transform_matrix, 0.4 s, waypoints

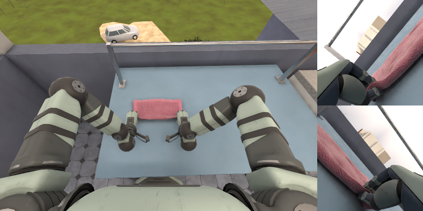R 473 -110 821, 56 2 -83, 83 0 56, 0, tips 13 30 104, 18 42 106, 4 40 106, -10 38 100. L 472 124 822, 56 0 -83, -83 -1 -56, 0, tips 13 -27 104, 18 -40 105, 3 -40 106, -9 -35 100. Base. Head 0 57. Camera 124 0 1475, 54 0 -84, 0 -100 0
right matrix: -0.013 0.830 0.558 0.473 1.000 0.005 0.016 -0.110 0.011 0.558 -0.830 0.821; gripper: 0.000; thumb: 0.013 0.030 0.104; index: 0.018 0.042 0.106; middle: 0.004 0.040 0.106; ring: -0.010 0.038 0.100
left matrix: 0.012 -0.826 0.563 0.472 -1.000 -0.012 0.004 0.124 0.003 -0.563 -0.826 0.822; gripper: 0.000; thumb: 0.013 -0.027 0.104; index: 0.018 -0.040 0.105; middle: 0.003 -0.040 0.106; ring: -0.009 -0.035 0.100
base: 0.000 0.000 0.000
head: 0.000 1.000

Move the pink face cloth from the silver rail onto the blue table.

right matrix: -0.013 0.826 0.563 0.469 1.000 0.007 0.013 -0.111 0.007 0.563 -0.826 0.820; thumb: 0.018 0.065 0.084; index: 0.014 0.017 0.091; middle: 0.004 0.029 0.099; ring: -0.010 0.039 0.100
left matrix: 0.012 -0.826 0.564 0.467 -1.000 -0.011 0.005 0.124 0.003 -0.564 -0.826 0.821; thumb: 0.018 -0.063 0.086; index: 0.015 -0.017 0.091; middle: 0.005 -0.026 0.098; ring: -0.009 -0.034 0.100
